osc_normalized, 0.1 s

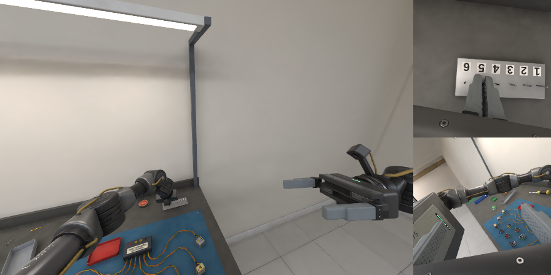R 397 -174 460, -11 99 -7, 96 9 -28, 110. L 772 298 36, 44 13 -89, 29 -96 0, 4. Base. Camera 143 9 669, 94 9 -32, 10 -99 0

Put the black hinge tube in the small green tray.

[0.000, 0.000, 0.000, 0.000, 0.000, 0.000, -1.00, 0.002, -0.001, 0.023, 0.000, 0.000, 0.000, 1.00, 0.000, 0.000, 0.000]
